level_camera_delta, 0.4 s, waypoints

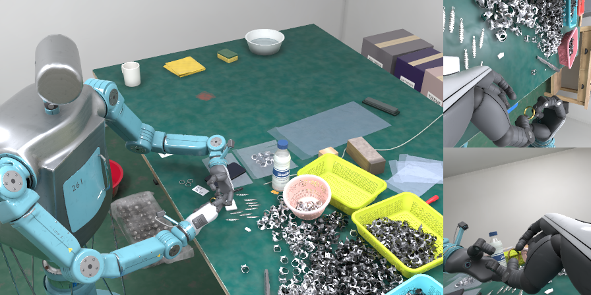R -38 1195 1411, 32 24 92, 82 -56 -14, 9, tips 18 30 107, 18 62 108, 6 44 65. L -34 1196 1434, -36 -15 -92, -51 -79 32, 21, tips 17 -22 107, 17 -71 108, 6 -44 74. Camera 1311, -1 57 82, 100 1 0

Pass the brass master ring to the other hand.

R500496501507502498491t500502498i501496498m500500500 L499499497498500504501t500500500i500500500m500500501
